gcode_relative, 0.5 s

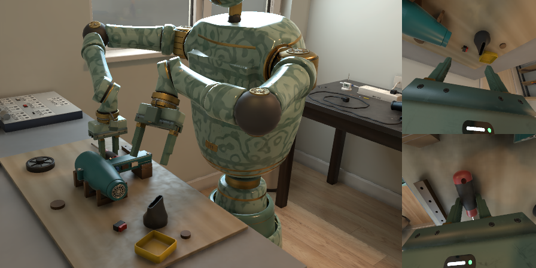R 418 -191 27, 0 0 -100, 100 -1 0, 32. L 466 134 166, 46 21 -86, -39 92 2, 78. Base. Camera 926 902 586, -58 -72 -37, -79 61 4

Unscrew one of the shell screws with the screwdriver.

T1 G91 G1 X-1.6 Y12.4 Z73.4 A11.4 B0.3 C0.1 S21.7
T2 G91 G1 X-29.4 Y-76.5 Z103.6 A-8.4 B19.8 C-16.2 S78.5
